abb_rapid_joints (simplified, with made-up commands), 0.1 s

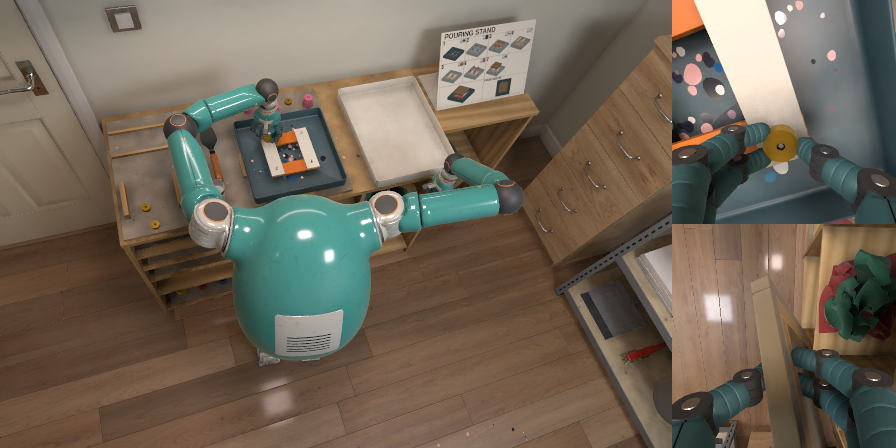R joints 106 119 -123 114 93 -51 -3, 302 -528 -14, 1 0 -100, 96 27 1, 9, tips 0 -13 144, 12 13 145, -12 12 145. L joints 102 43 -72 85 -92 89 144, 539 69 72, 0 1 -100, 18 98 0, 19, tips 0 18 145, 12 -19 146, -12 -17 146. Torso joints 422. Base. Camera -519 127 1476, 44 -17 -88, -12 -98 13
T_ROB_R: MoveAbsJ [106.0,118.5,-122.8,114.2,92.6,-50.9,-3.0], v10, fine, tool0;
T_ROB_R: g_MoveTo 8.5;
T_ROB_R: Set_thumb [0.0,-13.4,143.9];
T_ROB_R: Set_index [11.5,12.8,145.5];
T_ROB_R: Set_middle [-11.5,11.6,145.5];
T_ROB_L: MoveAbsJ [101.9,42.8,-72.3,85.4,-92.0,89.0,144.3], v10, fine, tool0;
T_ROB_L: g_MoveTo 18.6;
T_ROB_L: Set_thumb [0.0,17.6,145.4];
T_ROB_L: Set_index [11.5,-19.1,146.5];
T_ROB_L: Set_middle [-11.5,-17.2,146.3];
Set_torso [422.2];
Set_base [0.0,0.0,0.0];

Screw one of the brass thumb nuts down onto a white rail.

T_ROB_R: MoveAbsJ [106.0,118.6,-122.7,114.4,92.4,-50.9,-2.8], v10, fine, tool0;
T_ROB_R: g_MoveTo 0.4;
T_ROB_R: Set_thumb [0.0,6.0,134.6];
T_ROB_R: Set_index [11.5,-5.7,136.9];
T_ROB_R: Set_middle [-11.5,-2.0,139.4];
T_ROB_L: MoveAbsJ [102.0,42.6,-72.5,85.2,-92.1,88.8,116.4], v20, fine, tool0;
T_ROB_L: g_MoveTo 3.9;
T_ROB_L: Set_thumb [0.0,5.9,141.5];
T_ROB_L: Set_index [11.5,-10.0,143.5];
T_ROB_L: Set_middle [-11.5,-10.2,144.3];
Set_base [-0.1,-0.1,0.0];
